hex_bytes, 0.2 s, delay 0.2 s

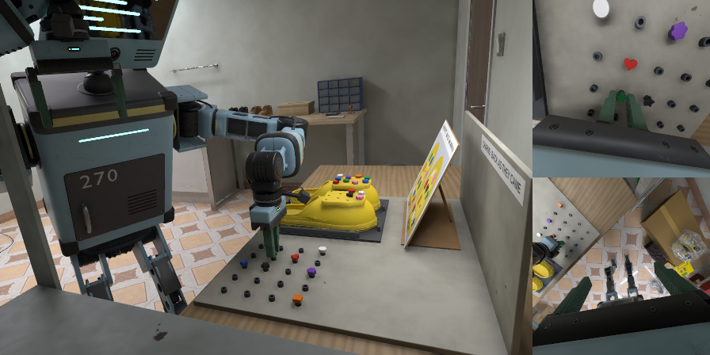R -316 33 608, 0 100 0, -78 0 -62, 110. L -23 400 761, -1 100 -1, -38 -1 -92, 19. Base. Camera 440, -3 28 96, 100 10 0

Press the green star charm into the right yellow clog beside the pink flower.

8008008008008008000008F96DC6B1800800800FFF800800800
